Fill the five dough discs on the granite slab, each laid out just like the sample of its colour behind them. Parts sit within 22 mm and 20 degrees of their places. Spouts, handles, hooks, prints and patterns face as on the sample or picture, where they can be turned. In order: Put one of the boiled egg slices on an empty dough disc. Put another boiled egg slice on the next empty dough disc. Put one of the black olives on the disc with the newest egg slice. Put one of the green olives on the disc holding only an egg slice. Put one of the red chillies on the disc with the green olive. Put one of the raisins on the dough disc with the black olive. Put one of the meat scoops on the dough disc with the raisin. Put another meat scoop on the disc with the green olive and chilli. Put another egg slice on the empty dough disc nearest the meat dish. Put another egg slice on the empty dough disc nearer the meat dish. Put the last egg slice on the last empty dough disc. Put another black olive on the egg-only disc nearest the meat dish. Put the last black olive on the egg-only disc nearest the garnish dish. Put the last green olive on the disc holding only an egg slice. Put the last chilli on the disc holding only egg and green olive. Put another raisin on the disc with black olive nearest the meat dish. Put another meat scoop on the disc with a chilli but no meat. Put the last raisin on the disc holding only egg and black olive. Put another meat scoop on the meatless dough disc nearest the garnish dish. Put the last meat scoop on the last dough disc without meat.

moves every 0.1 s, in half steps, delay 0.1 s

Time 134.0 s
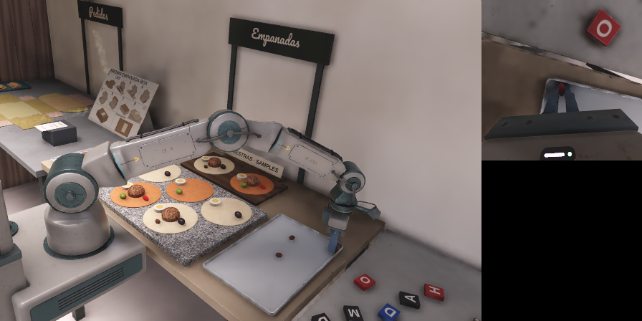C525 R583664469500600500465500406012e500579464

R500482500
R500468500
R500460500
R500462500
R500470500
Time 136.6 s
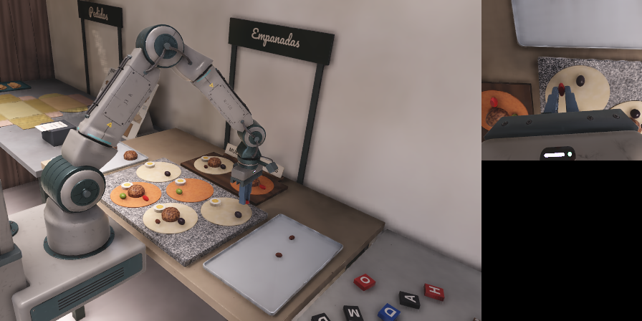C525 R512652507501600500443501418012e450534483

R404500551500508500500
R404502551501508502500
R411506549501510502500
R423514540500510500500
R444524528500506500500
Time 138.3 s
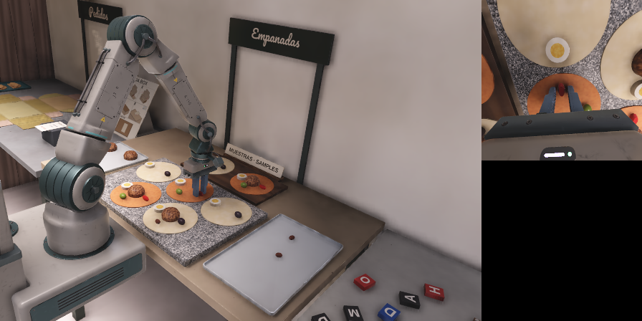C525 R480659524500600500433500425023e437532490

R514466491500490500500
R526462484500482500500
R547472472500474500500
R564484460500468500503
R578494451500464500500
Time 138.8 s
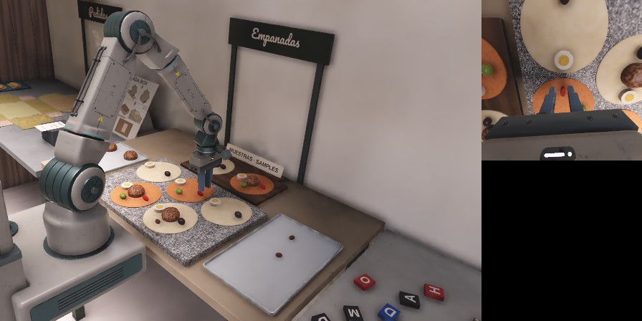C525 R488652519500600500446500416023e440530484

R585498446500462500500
R589500445500462500500
R589502445500462500500
R586502444500462500500
R588500443500462500500
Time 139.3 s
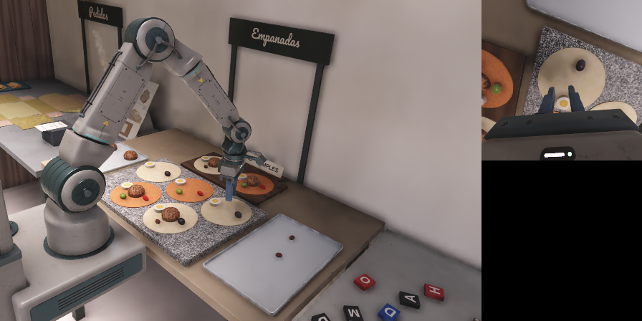C525 R511651504500600500478500402026e455533478

R589500445500462500500
R589500445500462500500
R587500446500462500500
R587502446500464500500
R585506446499464498500
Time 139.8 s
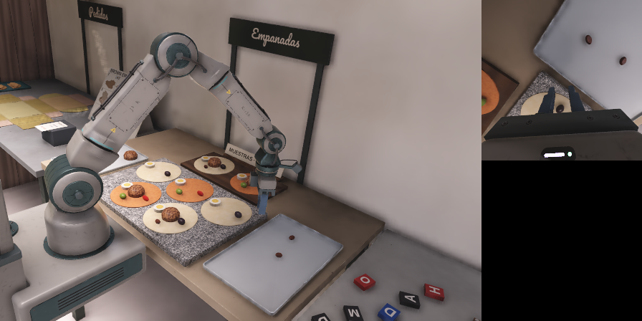C525 R535651490500600500514500401026e470540470

R582510450499462498500
R567512457502466499500
R552512467502470499500
R531508480500480500500
R514504493500490500500
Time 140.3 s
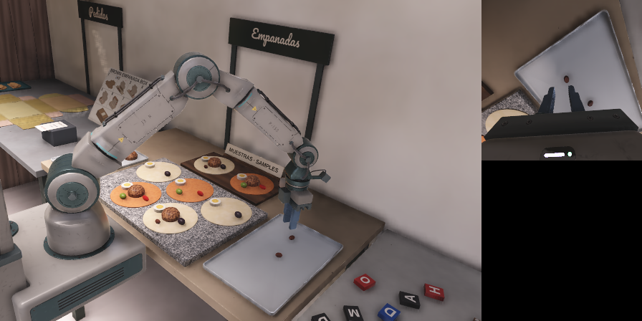C525 R553654478500600500543500410026e481548463

R506502498499496498500
hold
R500500500500500500500
hold
hold
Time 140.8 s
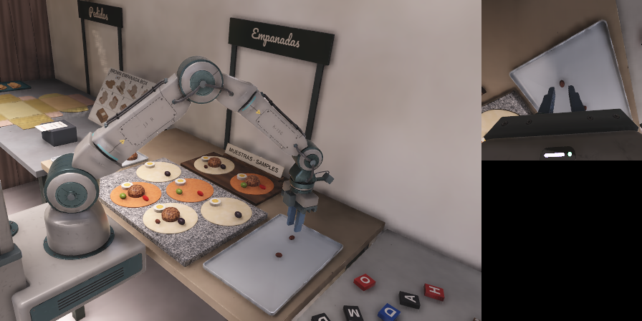C525 R554654477500600500546500411026e482549463

R498508501
R498518501
R500528500
R500534500500500500497
R500532500
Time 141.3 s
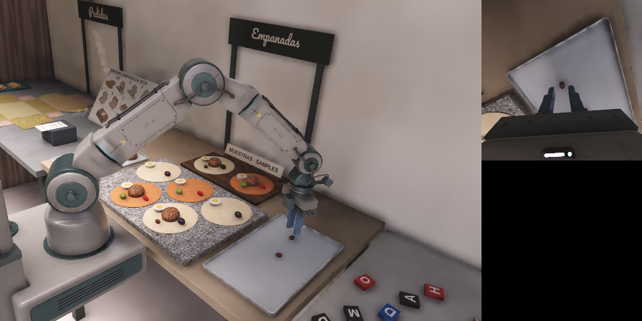C525 R554659477500600500546500411024e484551463

R500526500500500500497
R498518501
R500510500
R500504500
hold
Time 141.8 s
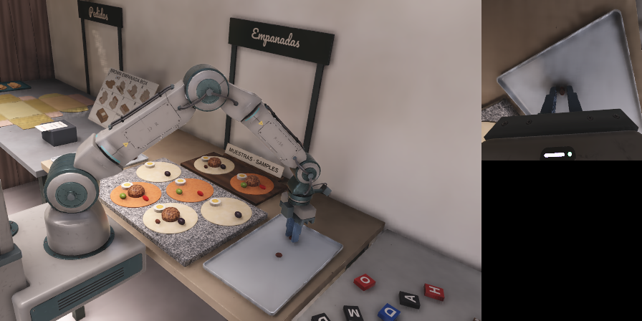C525 R554664477500600500546500411020e485553464

R500500500500500500497
R500500500500500500496
hold
R500500500500500500497
hold
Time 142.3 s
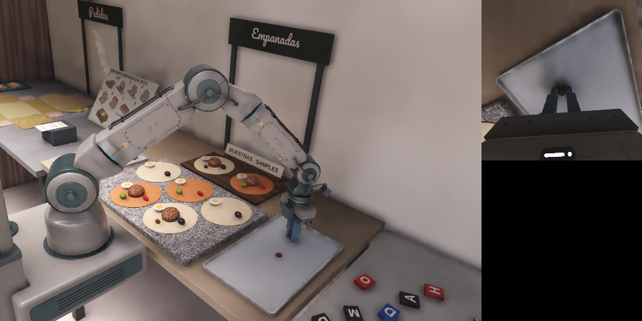C525 R554664477500600500546500411013e486553464

R500500500500500500497
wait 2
R500498500
R500492500
R500482500
R500468500
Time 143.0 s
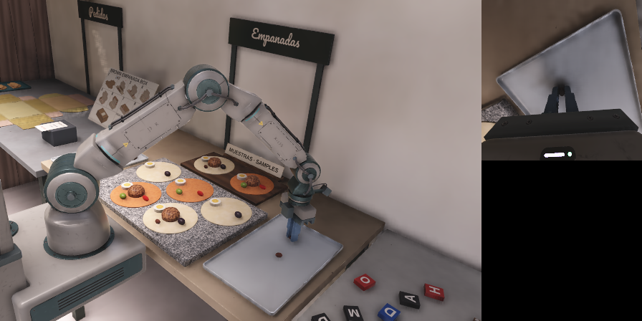C525 R554663477500600500546500411012e485553464

R500458500
R500462500
R500472500
R500486500
R500494500
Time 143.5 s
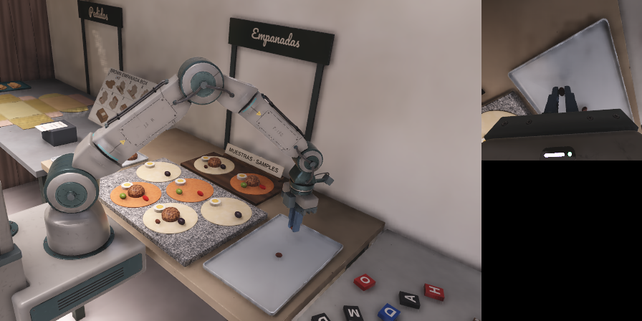C525 R554654477500600500546500411012e482549463

hold
hold
R496494501500502500500
R489488506500506500500
R470484517500512500500
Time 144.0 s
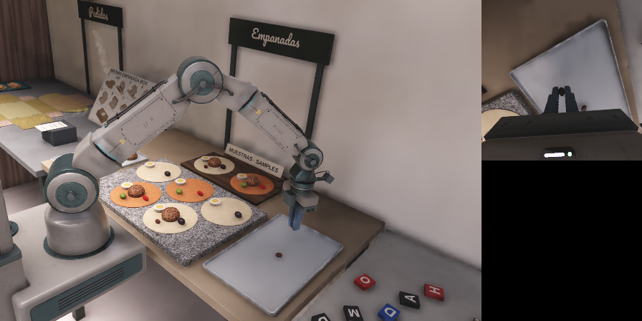C525 R554653478500600500545500411012e481548463

R451484530500518500500
R431490544500522500500
R414496552500524500500
R405500555498524501500
R404500558498526501500
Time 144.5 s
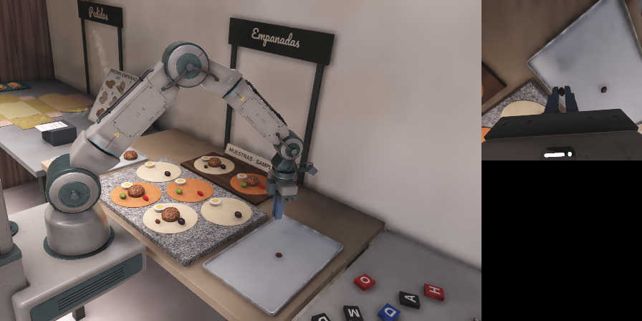C525 R537651488500600500527500404012e468538470

R402500558500526500500
R402498558500526500500
R404498558500526500500
R404500558500526500500
R404500558500524500500
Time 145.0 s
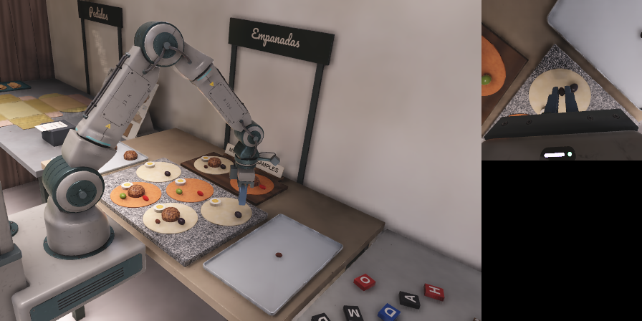C525 R510651504500600500503500400012e452531476

R402498558500524500500
R404498558500526500500
R404500558501526502500
R404500558501526502500
R404500558500526500500
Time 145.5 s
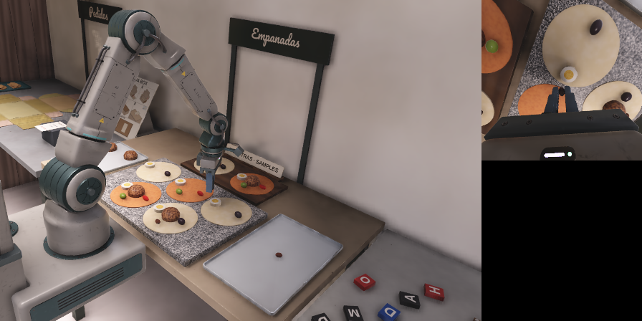C525 R484651519500600500480500402012e437528482

R402500558500526500500
R403500560500526500500
R404500558500526500500
R404500558500526500500
R404500558500526500500
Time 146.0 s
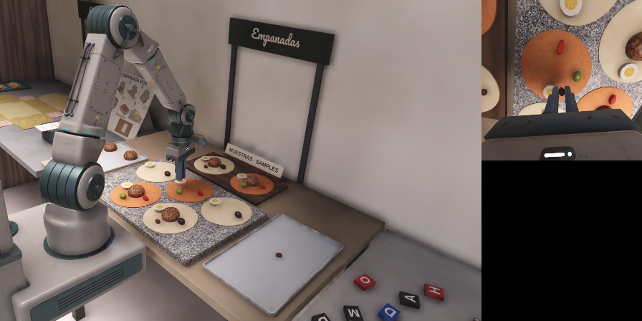C525 R457651535501600500456500410012e423528487

R406502557500524500500
R411510553501524502500
R421520547501524502500
R444528535502520499500
R463534522502516499500
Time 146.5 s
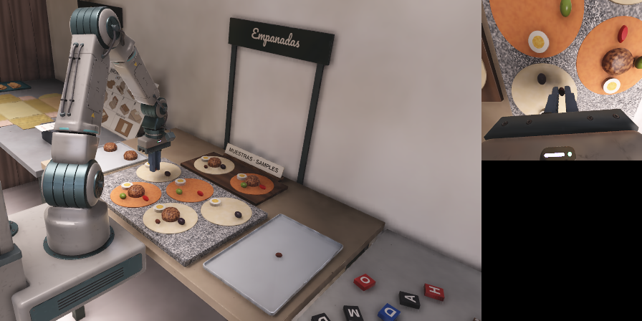C525 R434654549500600499437500422012e412531495

R483530510
R495522504
R500512500
R499504498500500500511
hold
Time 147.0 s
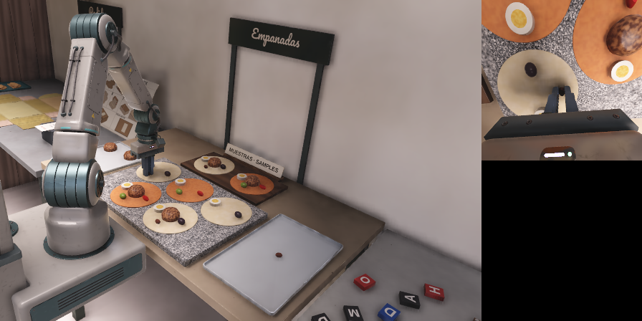C525 R431660551500600500433500425012e411534498

hold
R502500499
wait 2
R500490500
R497478503
R488468515500494500500
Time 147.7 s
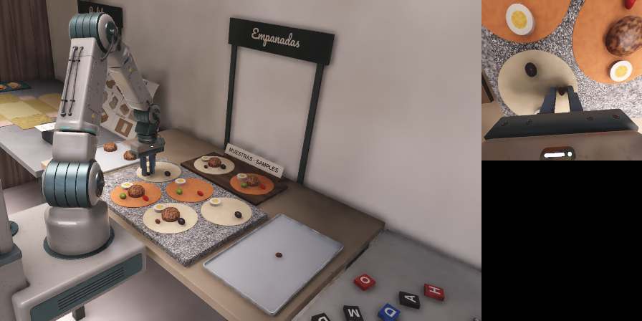C525 R430657551500600500433500425023e410533497

R478466527500490500500
R460474544500484500500
R447486559500480500540
R436496572500480500540
R430500578500480500537
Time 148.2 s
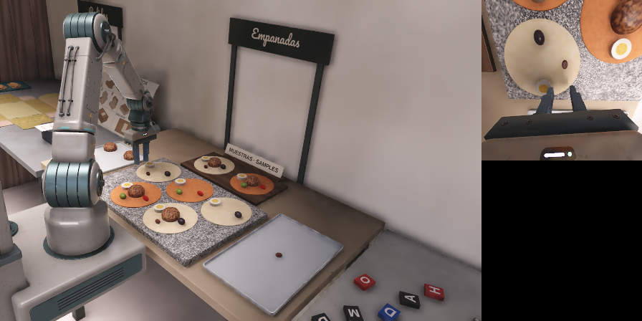C525 R419652564500600500445500416061e405536500

R427502581500480500500
R427502581501480502500
R429502581501480502500
R427500581500478500500
R427500581500478500500
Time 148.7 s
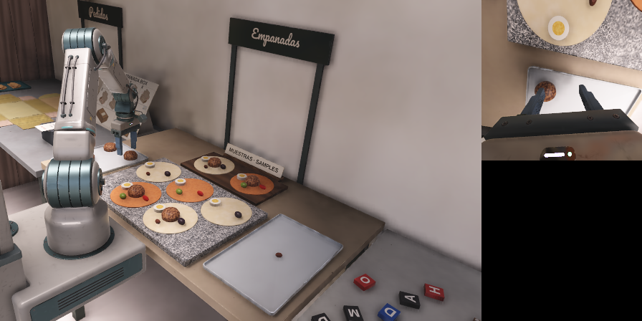C525 R399652586500600499462500407068e398548512

R429502581501480502500
R430502578503480501500
R435500574502480499500
R444500563502482499500
R458500549501484502500
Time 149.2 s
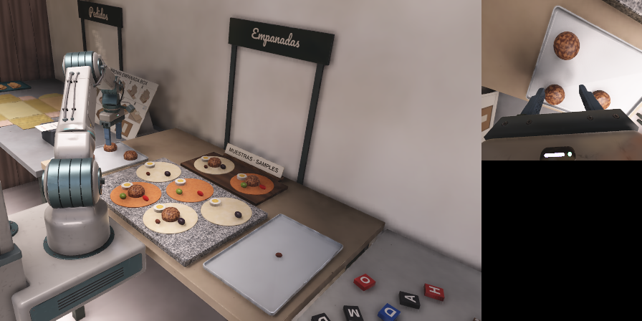C525 R381652606501600499480500402068e392566524

R477498530501488502500
R490500514
R495498504502498499500
hold
hold
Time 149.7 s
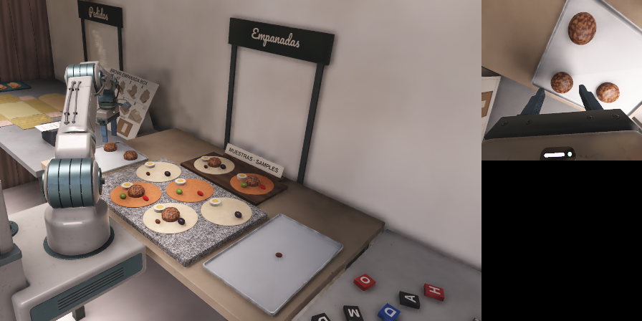C525 R377652610500600500486500401068e391572526

R502500499
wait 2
R502510499
R502522499
R500532500
R499538498500500500497
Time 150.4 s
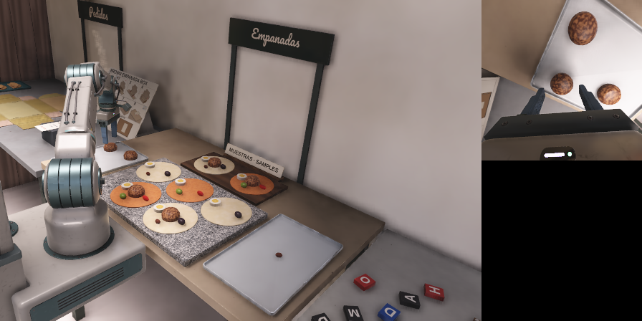C525 R378655610500600500486500401068e391573527

R501536497
R502530499
R500522500501500502497
R500512500
R500504500500500500500
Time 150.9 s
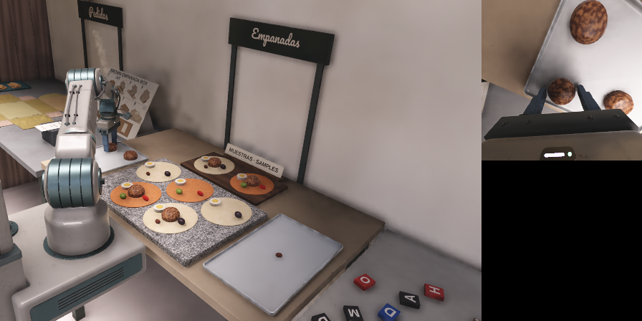C525 R378663610500600500486500401062e391576528

hold
hold
R499498498500500500497
R499498498500500500496
hold
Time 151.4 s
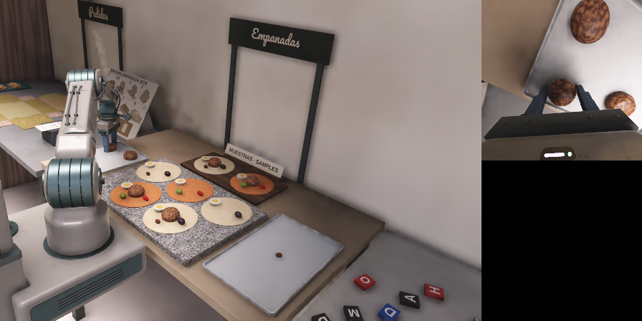C525 R378663610500600500486500401058e390576528

R502500499500500500497
hold
R500500500500500500497
hold
hold
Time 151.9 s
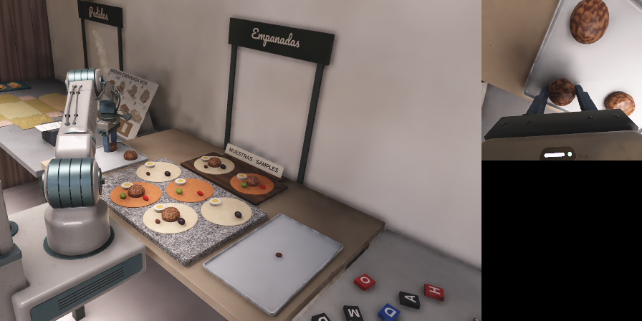C525 R378663610500600500486500401054e390576528

R500498500
R500492500
R502482499
R502468499
R500458500
R500460500
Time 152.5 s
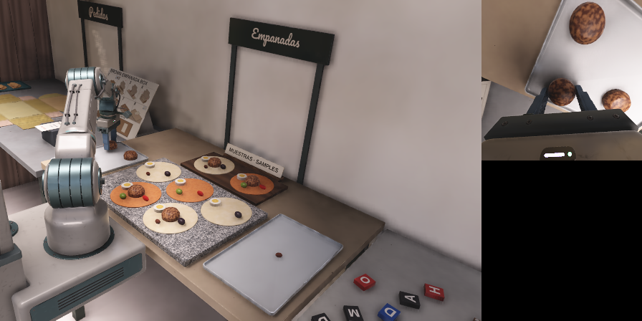C525 R378659610500600500486500401054e391574527

R500470500
R500484500
hold
hold
R505492496
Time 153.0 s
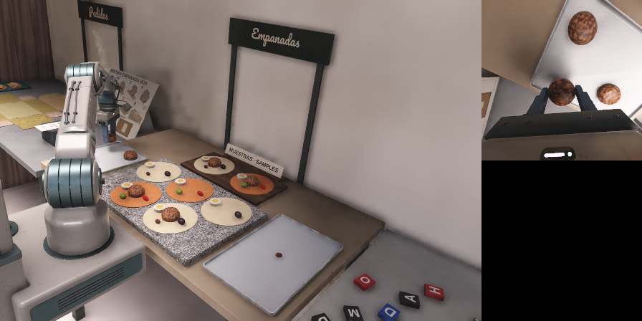C525 R378653610500600500486500401054e391572526

R510486492
R526484478
R543486466500498500500
R562488448
R575494437500498500500
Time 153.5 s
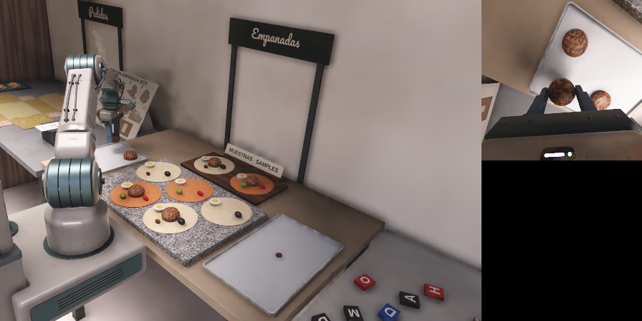C525 R386650603500600500487500401054e395561521

R583498430
R584498427498498501500
R584498427498496501500
R584498427
R584498427
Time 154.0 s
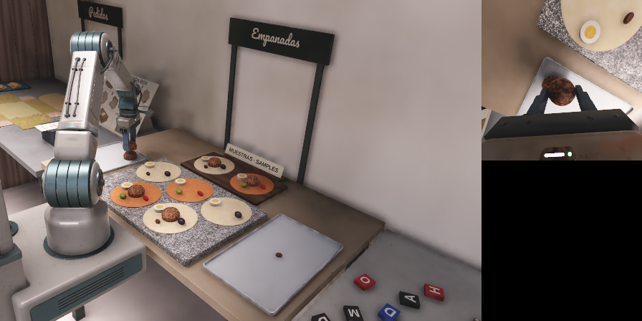C525 R409650584500600500489500401054e405544510

R586498427500498500500
R586498427
R584498427
R585500429497498499500
R585500429
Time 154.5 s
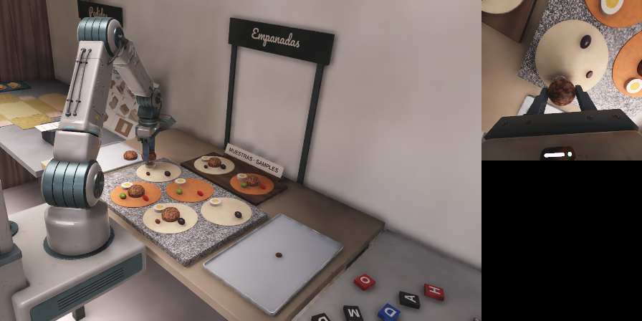C525 R432650564500600500491500400054e416535500

R584500427500498500500
R584498427
R584498427500498500500
R585500429500496500500
R583500430
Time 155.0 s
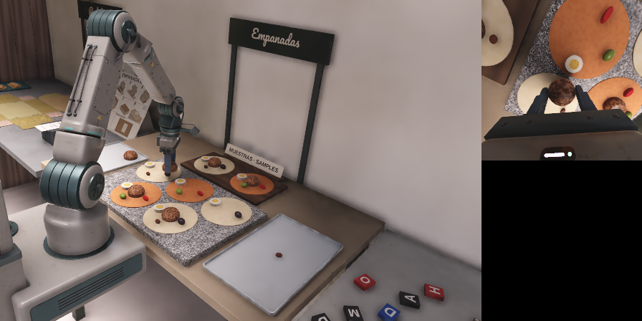C525 R455650545500600501493501400054e427530490

R578500434
R565508445497498499500
R548520457
R529532475
R513534489500500500500
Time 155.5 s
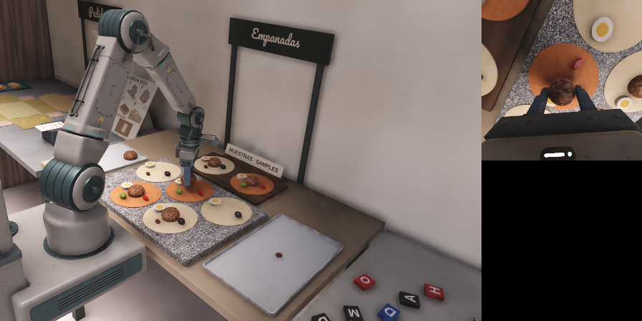C525 R471654532500600500494500400054e435530487

R503528497
R500520500
R500510500
R500504500500500500511
R500502500
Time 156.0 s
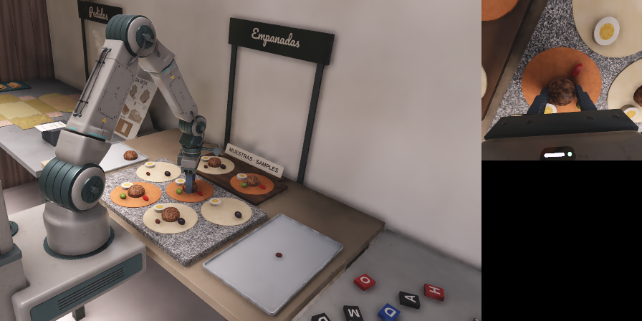C525 R472659531500600500494500400062e437532490

hold
hold
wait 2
R500488500
R500476500
R503462497
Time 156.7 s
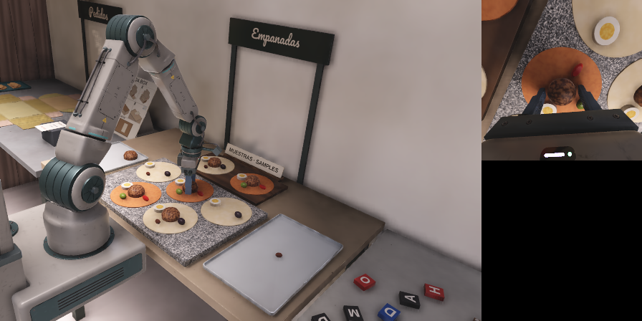C525 R471658531500600500494500400065e436531488

R508456493
R520462480
R532474465
R549488446500502500500
R562496435500502500460
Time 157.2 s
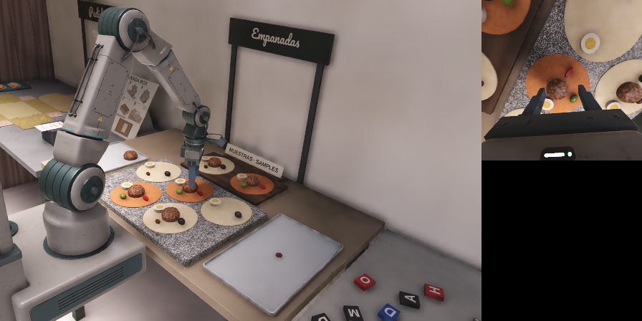C525 R477649526500600500494500400065e436527481

R569500426500502500500
R570500424
R570500424500502500500
R572500423
R572500423500502500500
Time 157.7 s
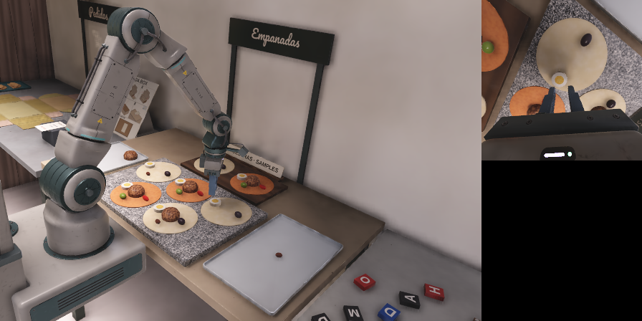C525 R496648506500600500492500400025e445527474

R572500423
R572500423500502500500
R572500423
R572500423
R572500423499502498500
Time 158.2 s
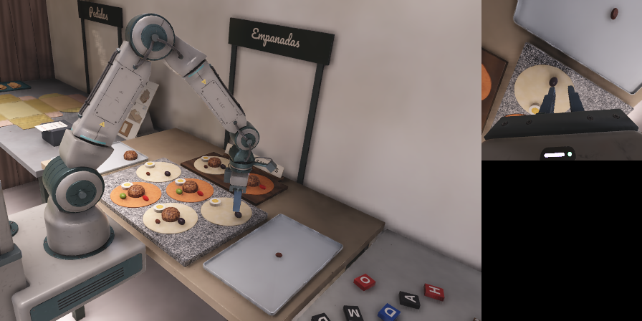C525 R515648485500600500491500400025e456530468

R570502424
R571504426500502500500
R569514426
R566522430500502500500
R556522442
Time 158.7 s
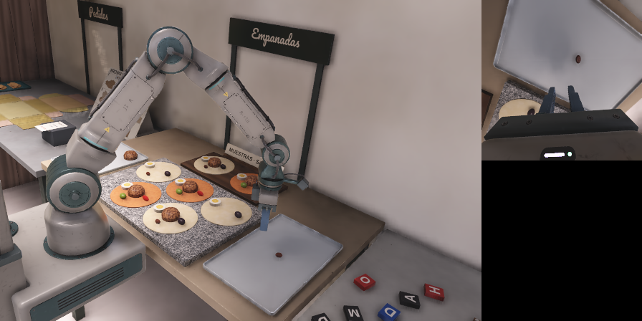C525 R535650465500600500490500401025e469537461

R540518456
R523512475
R512506487
R505502496
hold
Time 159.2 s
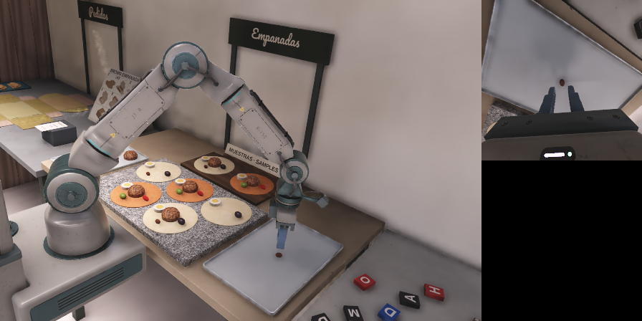C525 R543654456500600500489500401025e475541459

hold
hold
R500508500
R498518501
R499530503
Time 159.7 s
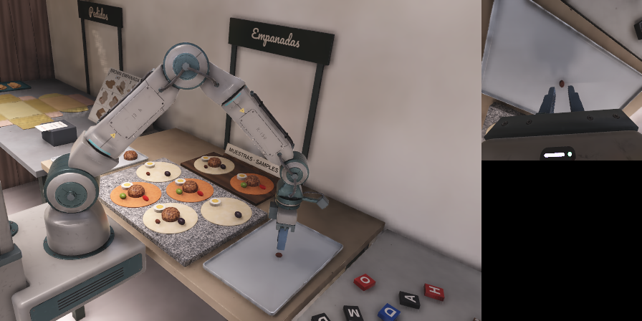C525 R543656456500600500489500401025e476541459

R501534502500502500497
R500532500
R499526498500500500497
R499518498
R500510500
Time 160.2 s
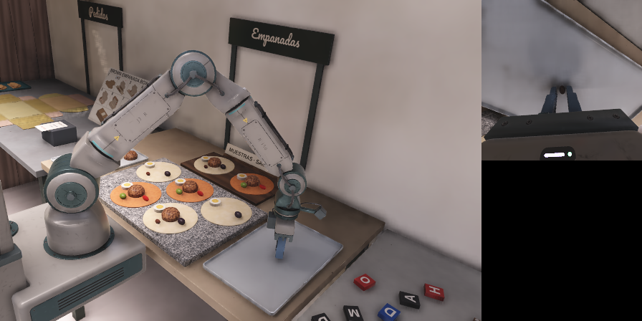C525 R543663456500600500489500401019e479545460

R500504500
hold
R500500500500500500497
hold
R500500500500500500497
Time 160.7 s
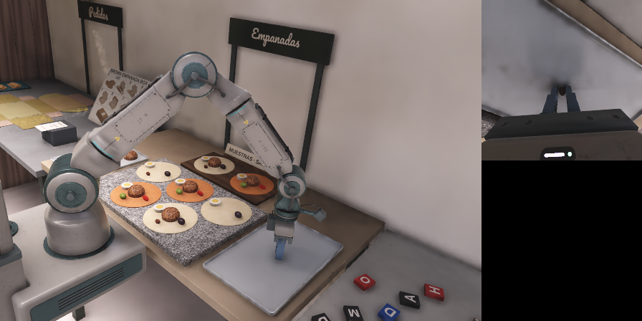C525 R543664456500600500489500401016e480545460

hold
R500500500500500500497
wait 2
R500492500
R500482500
R500468500
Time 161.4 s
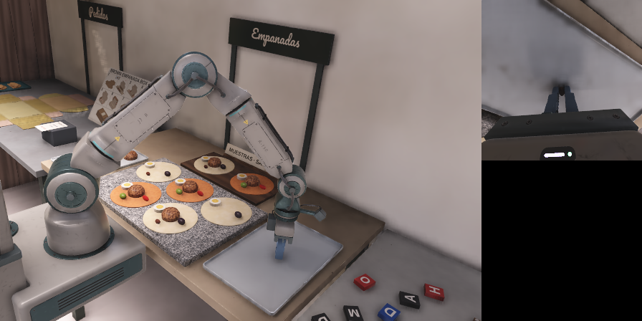C525 R543663456500600500489500401011e479544459

R500460500
R500462500
R498470501
R500484500
hold
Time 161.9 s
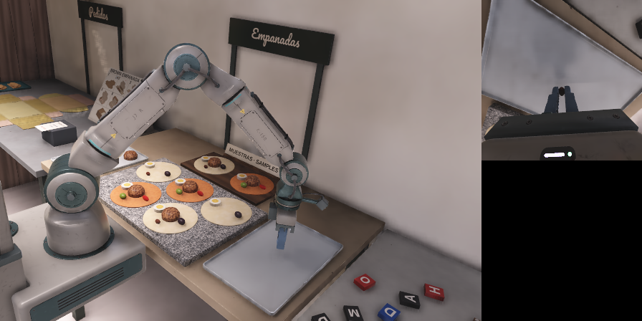C525 R543654456500600500489500401011e475541459

hold
hold
R497494503500502500500
R492490507500504500500
R479490518500510500500
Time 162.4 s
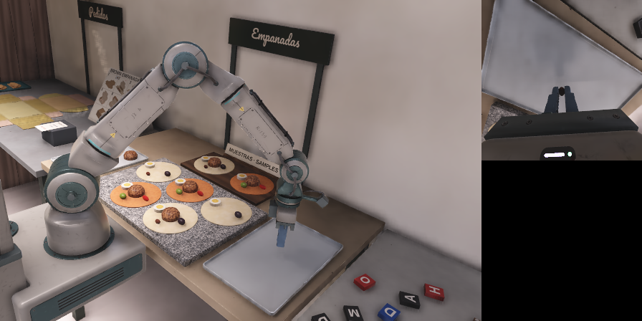C525 R542653457500600500487500401011e474540459

R465492527500518500500
R447494542500524500500
R432496552500526500500
R424498561498526501500
R422500562498526501500
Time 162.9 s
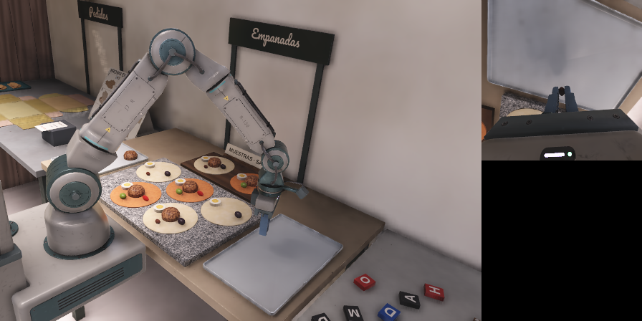C525 R527652469500600500467500406011e463534466

R420500562500526500500
R420498562500526500500
R420498562500526500500
R424502561500526500500
R434510553500526500500
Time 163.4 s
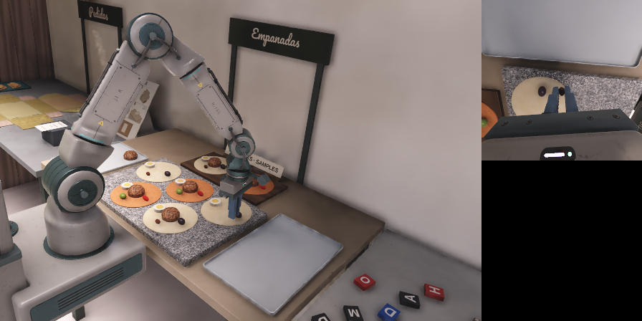C525 R505652486500600500445500417011e449528472

R443518544500524500500
R462526531500518500500
R476528517500512500500
R490524508
R497518503
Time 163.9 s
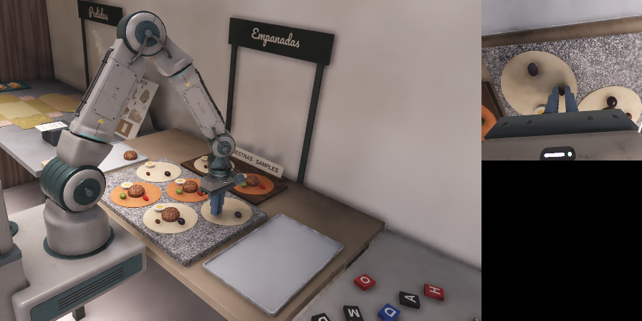C525 R496658493500600500433500426011e446529478

R500510500
R500504500501500502511
hold
R502500499500500500500
hold
hold
